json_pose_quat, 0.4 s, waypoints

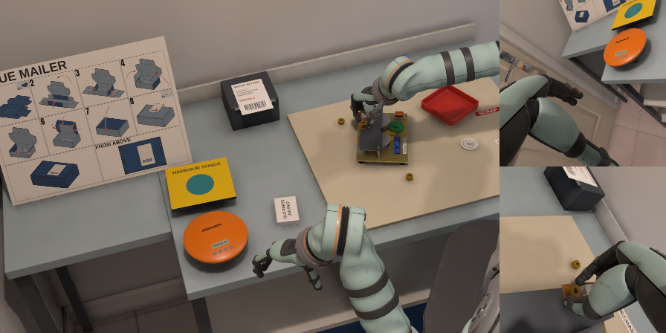R 426 -440 68, 0 0 -100, 87 -49 0, 9, tips 13 24 104, 13 55 105, 5 36 58. L 392 102 194, 0 0 -100, -100 0 0, 81, tips 13 10 103, 18 -89 104, 3 -89 105. Base. Camera 83 775 1222, 33 -62 -71, -92 -40 -8
{"right": {"position": [0.426, -0.440, 0.068], "rotation": [0.001, -0.864, -0.504, 0.002], "gripper": 0.009, "thumb": [0.013, 0.024, 0.104], "index": [0.013, 0.055, 0.105], "middle": [0.005, 0.036, 0.058]}, "left": {"position": [0.392, 0.102, 0.194], "rotation": [0.000, -0.707, 0.707, 0.001], "gripper": 0.081, "thumb": [0.013, 0.010, 0.103], "index": [0.018, -0.089, 0.104], "middle": [0.003, -0.089, 0.105]}, "base": [0.000, 0.000, 0.000]}

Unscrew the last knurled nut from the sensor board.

{"right": {"rotation": [0.001, -0.862, -0.506, 0.003], "gripper": 0.004, "thumb": [0.013, 0.027, 0.104], "index": [0.013, 0.051, 0.105], "middle": [0.005, 0.037, 0.063]}, "left": {"position": [0.391, 0.102, 0.194]}}
